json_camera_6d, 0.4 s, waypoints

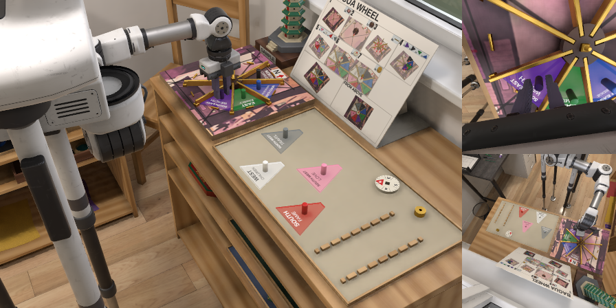R -27 -182 1589, 4 76 65, 81 -40 42, 24. Base. Camera 939, -4 -76 -65
{"arm": {"position": [-0.027, -0.182, 1.589], "rotation": [-0.583, -0.510, 0.633, 0.812, -0.401, 0.424], "gripper": 0.024}, "base": [0.000, 0.000, 0.000]}

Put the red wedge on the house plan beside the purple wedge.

{"arm": {"position": [-0.027, -0.193, 1.578], "rotation": [-0.583, -0.510, 0.633, 0.812, -0.401, 0.424], "gripper": 0.024}, "base": [0.000, 0.000, 0.000]}
